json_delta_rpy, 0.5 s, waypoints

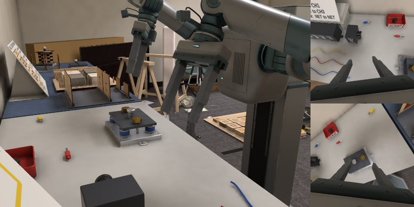R 555 -4 195, 34 16 -93, -51 -80 -32, 80. L 572 399 170, 45 14 -88, 30 -95 0, 80. Base. Camera 842 933 371, -35 -89 -29, -93 37 -1

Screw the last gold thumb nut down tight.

{"right": {"position": {"x": -7.1, "y": -1.5, "z": 14.0}, "rotation": {"roll": -1.5, "pitch": -4.2, "yaw": 8.1}}, "left": {"position": {"x": -0.3, "y": 0.6, "z": -1.1}}, "base": {"forward": 0.3, "left": -0.3, "turn_left": 0.0}}
